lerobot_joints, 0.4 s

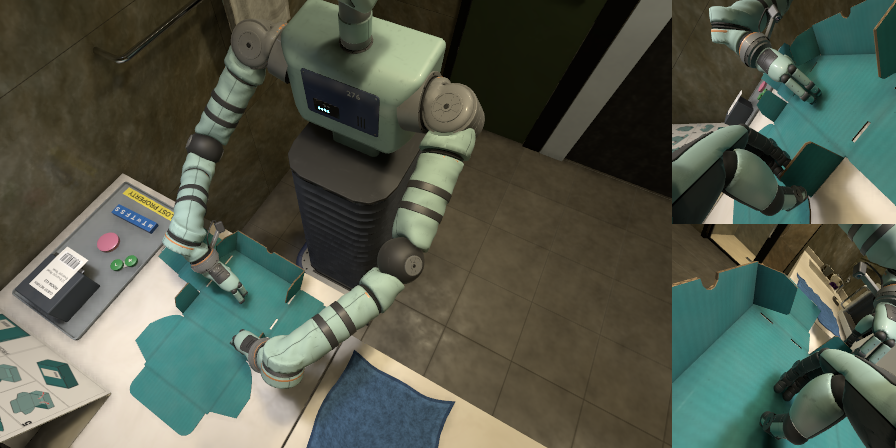R joints 41 25 -29 85 87 -87 -13, 501 -73 834, 0 1 -100, 26 97 1, 24, tips 14 21 103, 18 57 105, 3 58 105. L joints 64 20 -34 45 108 -83 -54, 606 56 872, 13 -10 -99, 5 99 -9, 16, tips 13 -24 104, 18 -53 105, 3 -52 105. Torso joints 264. Base. Camera 656 327 1757, -42 -26 -87, -50 87 -2
{"right_j1.pos": 41.0, "right_j2.pos": 24.9, "right_j3.pos": -29.0, "right_j4.pos": 85.3, "right_j5.pos": 87.4, "right_j6.pos": -87.2, "right_j7.pos": -13.4, "right_grip.pos": 29, "right_thumb_x.pos": 13.8, "right_thumb_y.pos": 21.4, "right_thumb_z.pos": 103.5, "right_index_x.pos": 17.9, "right_index_y.pos": 56.9, "right_index_z.pos": 104.6, "right_middle_x.pos": 3.3, "right_middle_y.pos": 58.4, "right_middle_z.pos": 104.6, "left_j1.pos": 64.4, "left_j2.pos": 19.9, "left_j3.pos": -33.6, "left_j4.pos": 45.4, "left_j5.pos": 108.0, "left_j6.pos": -83.4, "left_j7.pos": -53.7, "left_grip.pos": 20, "left_thumb_x.pos": 13.1, "left_thumb_y.pos": -24.0, "left_thumb_z.pos": 104.5, "left_index_x.pos": 18.0, "left_index_y.pos": -52.7, "left_index_z.pos": 105.2, "left_middle_x.pos": 3.3, "left_middle_y.pos": -52.4, "left_middle_z.pos": 105.3, "t1.pos": 263.6, "forward.pos": 0.0, "left.pos": 0.0, "turn_left.pos": 0.0}

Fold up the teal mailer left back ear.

{"right_j1.pos": 40.5, "right_j2.pos": 24.5, "right_j3.pos": -29.1, "right_j4.pos": 84.1, "right_j5.pos": 86.7, "right_j6.pos": -86.5, "right_j7.pos": -14.8, "right_grip.pos": 35, "right_thumb_x.pos": 12.9, "right_thumb_y.pos": 19.7, "right_thumb_z.pos": 104.2, "right_index_x.pos": 17.9, "right_index_y.pos": 58.9, "right_index_z.pos": 105.1, "right_middle_x.pos": 3.2, "right_middle_y.pos": 59.6, "right_middle_z.pos": 105.2, "left_j1.pos": 64.6, "left_j2.pos": 19.4, "left_j3.pos": -33.5, "left_j4.pos": 44.3, "left_j5.pos": 107.8, "left_j6.pos": -83.1, "left_j7.pos": -54.4, "left_grip.pos": 12, "left_thumb_x.pos": 13.0, "left_thumb_y.pos": -27.9, "left_thumb_z.pos": 104.1, "left_index_x.pos": 17.9, "left_index_y.pos": -48.5, "left_index_z.pos": 105.4, "left_middle_x.pos": 3.3, "left_middle_y.pos": -48.6, "left_middle_z.pos": 104.9, "t1.pos": 263.0, "forward.pos": 0.0, "left.pos": 0.0, "turn_left.pos": 0.0}
